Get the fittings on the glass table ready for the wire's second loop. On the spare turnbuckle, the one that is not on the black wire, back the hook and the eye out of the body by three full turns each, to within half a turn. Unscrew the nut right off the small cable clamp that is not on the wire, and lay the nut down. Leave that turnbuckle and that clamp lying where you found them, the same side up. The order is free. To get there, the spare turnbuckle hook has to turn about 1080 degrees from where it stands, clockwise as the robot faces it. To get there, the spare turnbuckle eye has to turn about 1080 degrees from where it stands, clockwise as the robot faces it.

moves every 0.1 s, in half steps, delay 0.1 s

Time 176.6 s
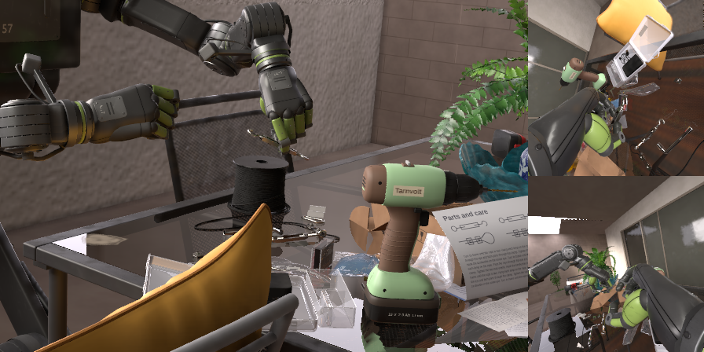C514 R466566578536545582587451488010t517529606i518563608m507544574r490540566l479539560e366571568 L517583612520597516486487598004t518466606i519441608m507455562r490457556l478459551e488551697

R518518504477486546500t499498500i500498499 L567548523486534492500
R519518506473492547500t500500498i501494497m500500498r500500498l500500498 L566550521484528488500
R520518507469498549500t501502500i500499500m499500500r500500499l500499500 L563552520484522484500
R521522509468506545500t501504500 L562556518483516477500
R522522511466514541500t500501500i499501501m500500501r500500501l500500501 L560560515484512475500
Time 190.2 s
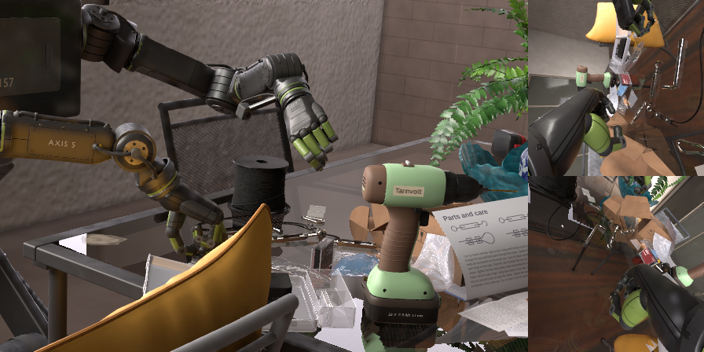C514 R482624591504600502591496541000t517540605i518558607m507544568r490541561l479541555e388569563 L534594636559580486516506599013t517473606i517433607m507457574r490460566l479460559e488576731

R505504497498422501500
R507504496499420498500
R509506495499420498500
R512506493497424499500
R511506494498450501500
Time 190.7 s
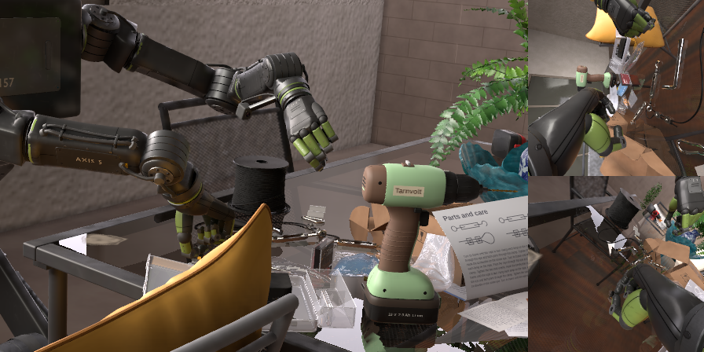C514 R482624592502600505541495591000t517540605i518558607m507544568r490541561l479541555e407569578 L534594636559580486516506599013t517473606i517433607m507457574r490460566l479460559e488576731

R508506493500480500500
L501502497
R508506489498500501500
hold
hold
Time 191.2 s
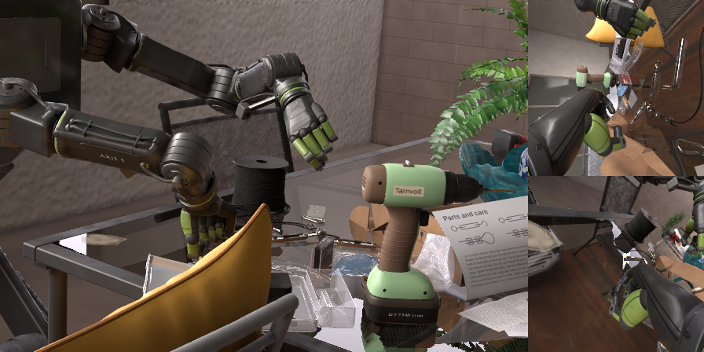C514 R482623592502600505526495596000t517540606i518558607m507544568r490541561l479541555e410567581 L534594636559580486516506599013t517473606i517433607m507457574r490460566l479460559e488576732

R511504494r500501499
R508502493t500501500i500499500
R508502493t500499500i500501500r500499500
R508502493500504500500t500497500i500503500r500499501
R508498493500526500500t500497500
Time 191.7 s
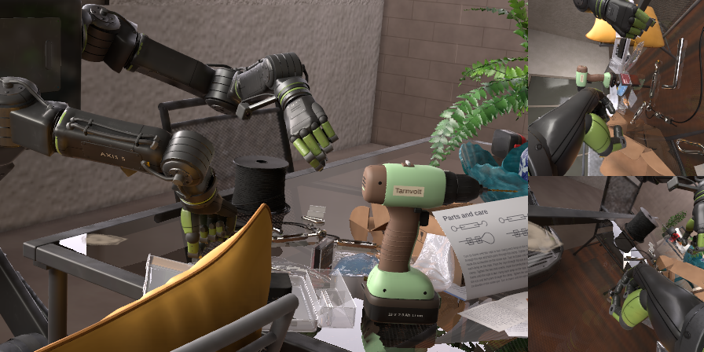C514 R482623592501600504527496596000t517540606i518558607m506544568r490541560l479541555e410567580 L534594636558580486516506599013t517473606i517433607m507457574r490460566l479460559e488576732

R503494494501554502500t500495500i500501500m500500502r500500502l500500502
R499494494502572499500m500500504l500498503e400510413
R499498494502580499500t500496501m500500505r500500502l500499504
R500500496502582499500i499500501m500500504r500500502l500499503
R502502499504578498500
